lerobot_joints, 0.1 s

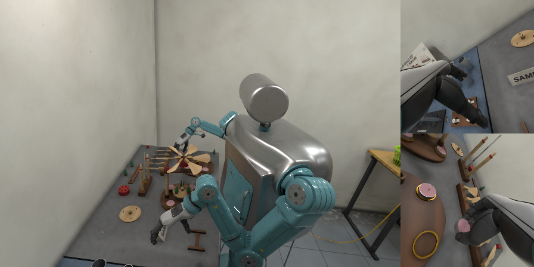R joints -36 31 63 108 80 -75 -59, 219 -575 71, 5 -14 -99, 94 34 0, 32, tips 15 23 125, 21 70 125, 4 69 126. L joints 21 -9 -32 133 -21 -115 18, 403 73 156, 0 0 -100, -100 0 0, 96, tips 15 12 123, 21 -106 124, 4 -106 125. Torso joints 311. Base. Camera 504 548 784, -31 -84 -44, -95 31 7
{"right_j1.pos": -36.2, "right_j2.pos": 31.2, "right_j3.pos": 63.2, "right_j4.pos": 107.5, "right_j5.pos": 80.0, "right_j6.pos": -75.3, "right_j7.pos": -59.4, "right_grip.pos": 33, "right_thumb_x.pos": 15.2, "right_thumb_y.pos": 22.8, "right_thumb_z.pos": 124.7, "right_index_x.pos": 21.1, "right_index_y.pos": 69.8, "right_index_z.pos": 125.1, "right_middle_x.pos": 4.4, "right_middle_y.pos": 69.3, "right_middle_z.pos": 125.7, "left_j1.pos": 20.5, "left_j2.pos": -8.6, "left_j3.pos": -31.9, "left_j4.pos": 132.7, "left_j5.pos": -21.2, "left_j6.pos": -114.8, "left_j7.pos": 18.1, "left_grip.pos": 100, "left_thumb_x.pos": 15.2, "left_thumb_y.pos": 12.0, "left_thumb_z.pos": 123.1, "left_index_x.pos": 21.2, "left_index_y.pos": -105.6, "left_index_z.pos": 124.2, "left_middle_x.pos": 4.1, "left_middle_y.pos": -106.2, "left_middle_z.pos": 125.3, "t1.pos": 310.9, "forward.pos": 0.0, "left.pos": 0.0, "turn_left.pos": 0.0}

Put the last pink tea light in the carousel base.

{"right_j1.pos": -40.1, "right_j2.pos": 24.5, "right_j3.pos": 66.4, "right_j4.pos": 109.3, "right_j5.pos": 82.0, "right_j6.pos": -75.7, "right_j7.pos": -65.2, "right_grip.pos": 17, "right_thumb_x.pos": 16.0, "right_thumb_y.pos": 33.6, "right_thumb_z.pos": 122.7, "right_index_x.pos": 21.2, "right_index_y.pos": 63.5, "right_index_z.pos": 124.3, "right_middle_x.pos": 4.2, "right_middle_y.pos": 65.5, "right_middle_z.pos": 124.5, "left_j1.pos": 20.5, "left_j2.pos": -8.6, "left_j3.pos": -31.9, "left_j4.pos": 132.7, "left_j5.pos": -21.2, "left_j6.pos": -114.8, "left_j7.pos": 18.1, "left_grip.pos": 100, "left_thumb_x.pos": 15.2, "left_thumb_y.pos": 12.0, "left_thumb_z.pos": 123.1, "left_index_x.pos": 21.2, "left_index_y.pos": -105.6, "left_index_z.pos": 124.2, "left_middle_x.pos": 4.1, "left_middle_y.pos": -106.2, "left_middle_z.pos": 125.3, "t1.pos": 310.9, "forward.pos": -0.1, "left.pos": 0.0, "turn_left.pos": 0.0}
